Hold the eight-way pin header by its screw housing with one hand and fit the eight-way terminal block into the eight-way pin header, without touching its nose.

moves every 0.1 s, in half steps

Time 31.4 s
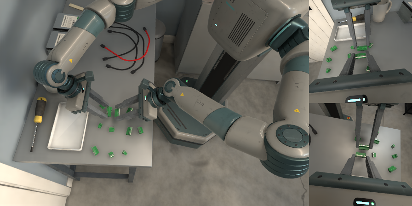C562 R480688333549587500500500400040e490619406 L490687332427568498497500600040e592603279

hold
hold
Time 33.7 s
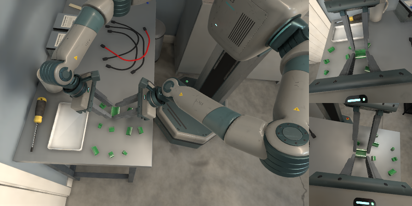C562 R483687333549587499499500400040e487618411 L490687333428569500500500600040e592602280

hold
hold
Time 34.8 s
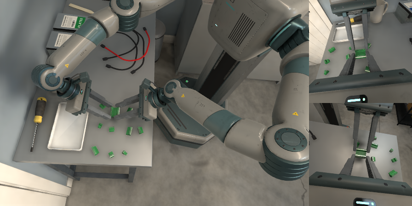C562 R483688333562579499499499400050e495625401 L490687333425566499499500600040e593605278

L499498504
hold
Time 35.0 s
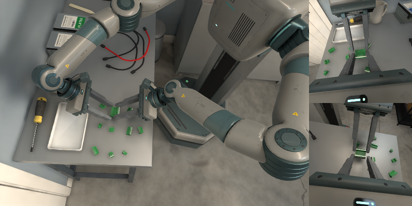C562 R484688333562579499499499400048e495625401 L490687333425566499500500600040e593606278

R505496507501500502500
R502492506500500506500
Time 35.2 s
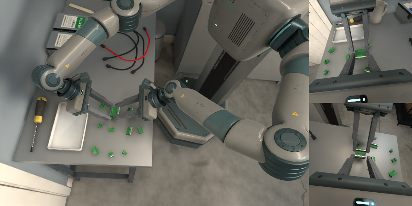C562 R484688333561579499499499400048e495625401 L490688333425566499500500600040e593606278

R500484506500500513500
R496474506501506521500
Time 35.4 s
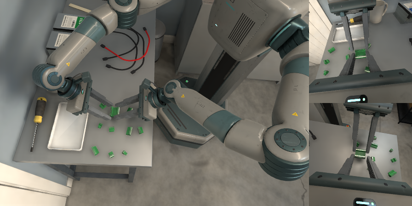C562 R483687333558581499499499400048e493624403 L490688333425566499500500600040e593606278

R493468505501514527500
R492472501504536528500
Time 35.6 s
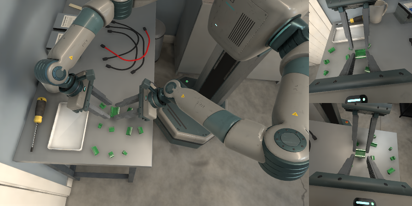C562 R482685333551586497495500400048e488619409 L490688333425566499500500600040e593606278

R495480498504556528500
R497488497506572528500
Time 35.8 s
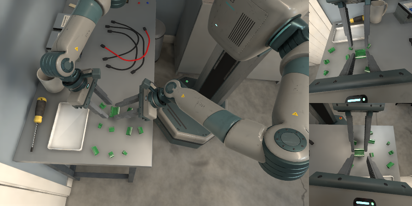C562 R482683332542590491478500403048e484614417 L490688333425566499500500600040e593606278

R497490497509580526500
R497492499513586525500e486434545
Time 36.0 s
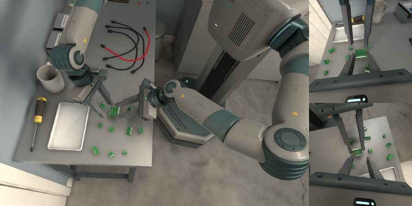C562 R482683332535593486461500408048e480609424 L490688333425566499500500600040e593606278

R497494499514588523500e500426519
R498494501518588521500
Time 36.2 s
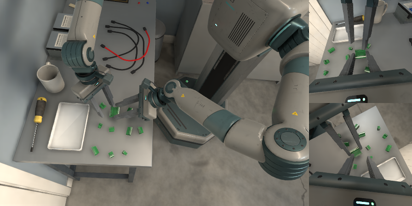C562 R481683332521596482434500425048e480602427 L490688333425566499499500600040e593606278

R499494503521586518500
R502496506524586515500
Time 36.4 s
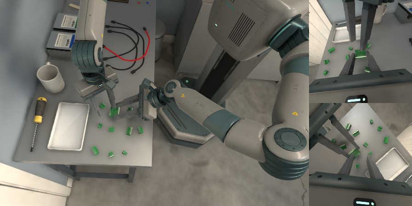C562 R481682332512598484417500444048e481596426 L490688333425566499499500600040e593606278

R505498507525586512500
R509498507527584510500
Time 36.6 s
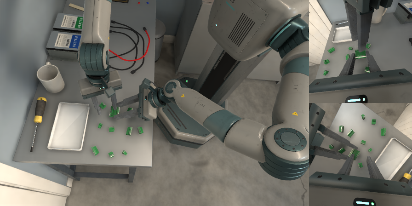C562 R481682332505599489406501466048e484591423 L490688333425566499499500600040e593606278

R513498508525578506497
R524502508518560504500
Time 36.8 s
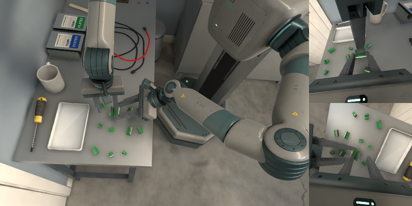C562 R482682333502600496401501488045e488588418 L490688333425566499499500600040e593606278

R532504506511538502497
R534506505507518502500
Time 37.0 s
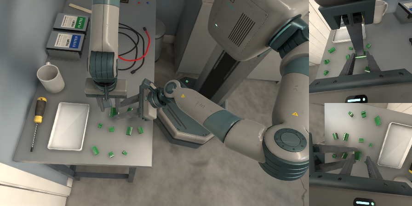C562 R485683333501600499400501499044e490587415 L490688333425566499499500600040e593606278

R529504503
R518502502
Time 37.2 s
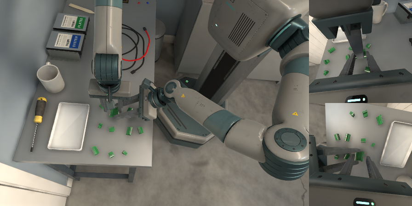C562 R487684333500600500400500501044e491586414 L490688333425566499499500600040e593606278

hold
hold
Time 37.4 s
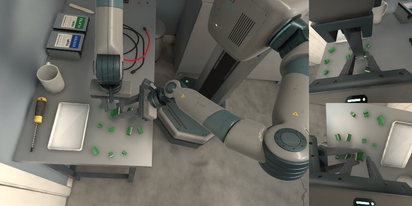C562 R488684333500600500400500501044e491586413 L490688333425566499499500600040e593606278

hold
R501504504
R501512504
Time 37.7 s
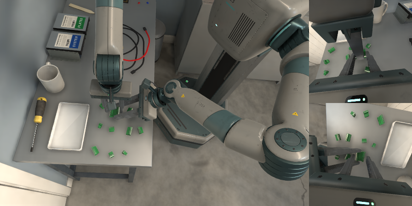C562 R488684333500600500400500500044e491586413 L490688333425566499499500600040e593606278

R501524504500502500500
R501532502
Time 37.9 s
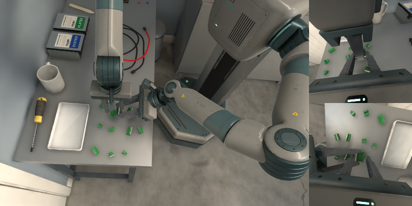C562 R488686333500600500400500501044e491587413 L490688333425566499499500600040e593606278

R501532502
R503526501
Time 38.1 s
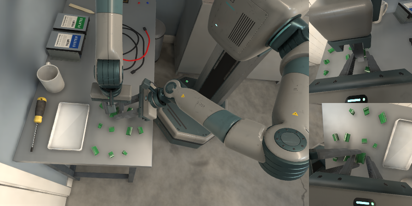C562 R488689333500600500400500501044e490589413 L490688333425566499499500600040e593606278

R503514501498500501500
R503506503498500501460
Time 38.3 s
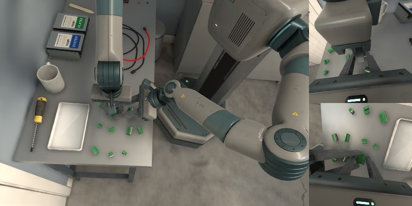C562 R488691333500600500400500501044e490590412 L490688333425566499499500600040e593606278

R503500503498500501460
R505498502500500500460
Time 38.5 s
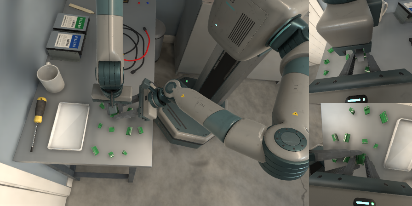C562 R488691333500600500400500501033e490590413 L490688333425566499500500600040e593606278

R507498502500500500467
R511498502
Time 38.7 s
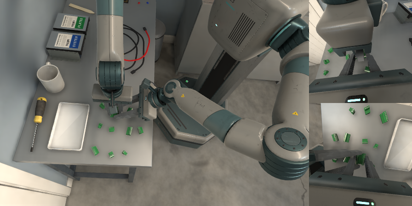C562 R488691333500600500400500501032e490590412 L490688333425567500500500600040e593605278

R513498502
R516498503e506498492
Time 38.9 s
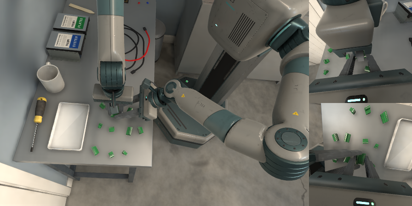C562 R489691333499600500400499501032e490590412 L490688333426567500500500600040e593605278

R518498502
hold
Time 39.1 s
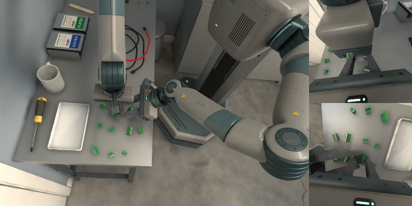C562 R489691334499600500400499502031e491589412 L491688333426567500500500600040e593605278

R515498501
hold
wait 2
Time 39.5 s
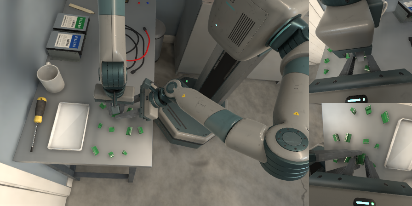C562 R490691333499600500400499502031e491589412 L491688333426567500500500600040e593605278

hold
R513498502499492498500
R513498502499486498500
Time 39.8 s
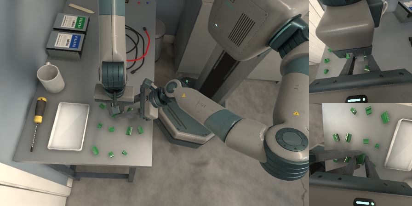C562 R490691333499600500400499500031e491589412 L491688333426567499499500600040e593605278

R513498502499484498500
R513498502499490496500
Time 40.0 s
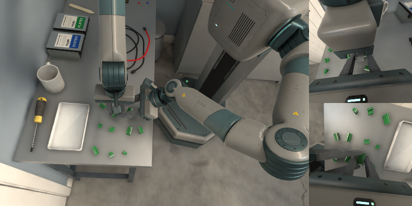C562 R490691333499600500400498497031e491589412 L491688333426567499498500600040e593605278

R513498502501508496500
R513498502501524496500
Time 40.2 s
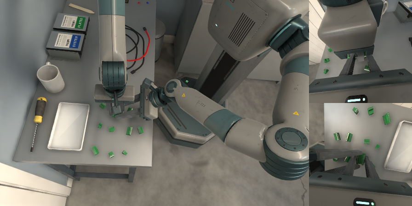C562 R490691334499600500400499499031e491589412 L491688334426567500500500600040e593605278

R513498502501524496500
R511498500499514498500
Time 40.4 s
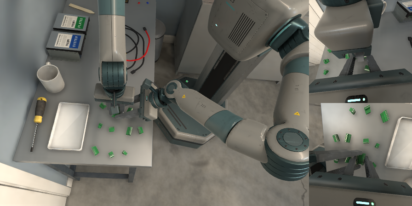C562 R490691334499600500400499505031e491589412 L491688333426567501501500600040e593605278

R511496500499494498500
R511496500499478498500
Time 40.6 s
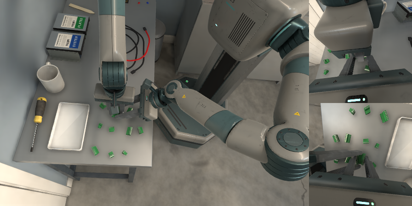C562 R490691333499600500400499503030e491589412 L491688333426567500500500600040e593605278

R511498502499476498500
R511498502499486498500
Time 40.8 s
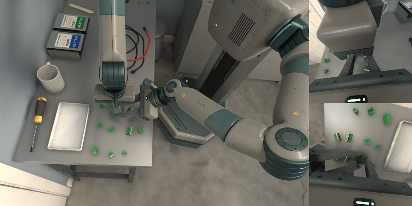C562 R490691333499600500400499497029e491589412 L491688333426567499499500600040e593605278

R511498502499508498500
R511498502499524498500
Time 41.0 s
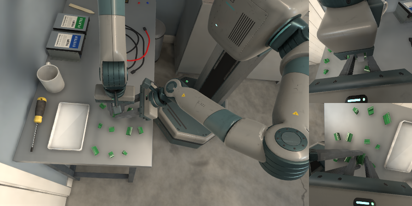C562 R490691334499600500400499499029e491589412 L491688334426567500500500600040e593605278

R511498500501524496500
R509498501501514496500
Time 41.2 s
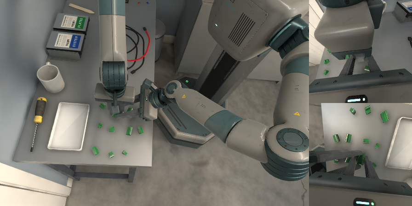C562 R490691334499600500400499505028e491589412 L491688334426567501502500600040e593605278

R509498501501494497500
R509496501499478498500
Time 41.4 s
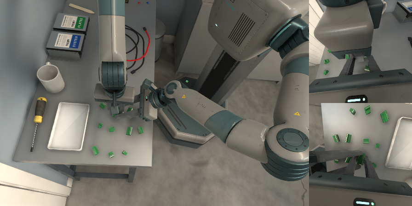C562 R490691333499600500400499503028e491589412 L491688333426567500500500600040e593605278

R509496501499476498500
R510498503499484498500
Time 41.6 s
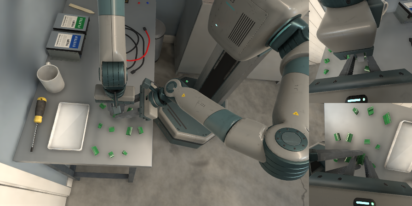C562 R490691333499600500400499498028e491589412 L490687333426567499499500600040e593605278

R510498503499500498500
R510498503499508498500
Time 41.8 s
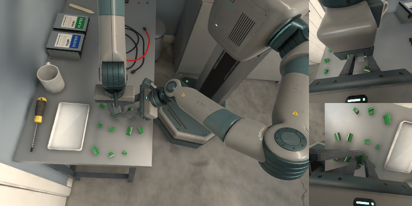C562 R490691334499600500400499497028e491590412 L490688334425567499499500600040e593605278

R511496500499510498500
R511496500
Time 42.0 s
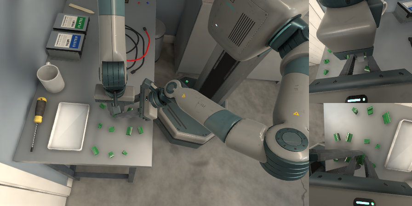C562 R490691334499600500400499499028e491589412 L490688334425567500500500600040e593605278

hold
hold
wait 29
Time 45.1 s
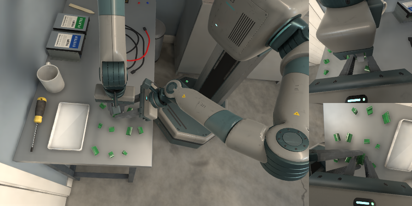C562 R490691333499600500400499500028e491589412 L491688333425567500501500600040e593605278

R501498502499502498512
R494496502
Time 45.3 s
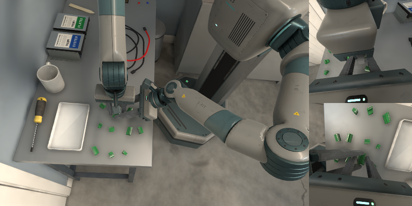C562 R490691333500600500400500500040e491589412 L490687333425566500500500600040e593605278

R488492502
R491486503
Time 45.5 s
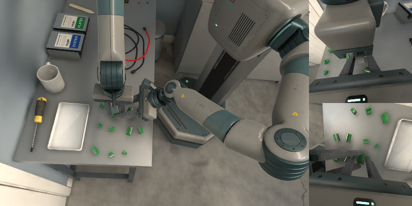C562 R489691333500600500400500501040e490590412 L490688333425566499499500600040e593606278

R492472503
R488458502
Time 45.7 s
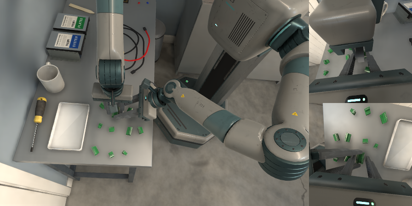C562 R489688333500600500400500501040e490589413 L490688333425566499499500600040e593606278

R473442503
R458432502e503480508 L503498501
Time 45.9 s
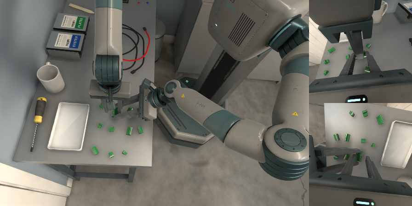C562 R487685333500600499400500501040e490587414 L490688333425566499499500600040e593606278

R444428505 L507498491500494500500
R439430502 L515500478500486500500
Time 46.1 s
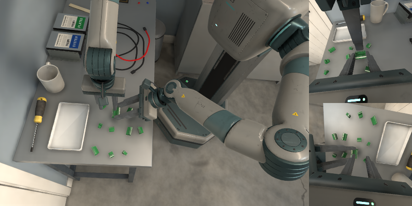C562 R481678333500600500400500501040e490585415 L490688332425566498498500600040e593606278

R450444503 L532500453502472499500e518508490
R463460502 L546502431501460497500
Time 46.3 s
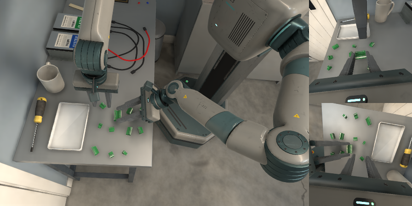C562 R477673334500600500400500501040e490584416 L493688328426566493490500599040e594607277

R482476502 L560502407501448497500
R492488503 L569504393499440498500e530518483
